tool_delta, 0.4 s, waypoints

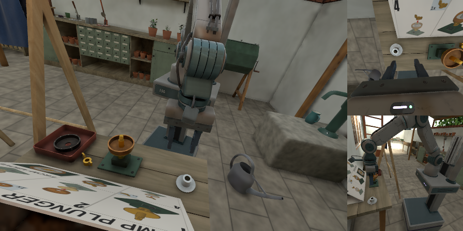R 68 278 315, 0 100 -1, -99 0 10, 49. Base. Camera 424, 9 51 85, 99 -17 0

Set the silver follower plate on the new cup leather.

R506457574501500501495 B500500500
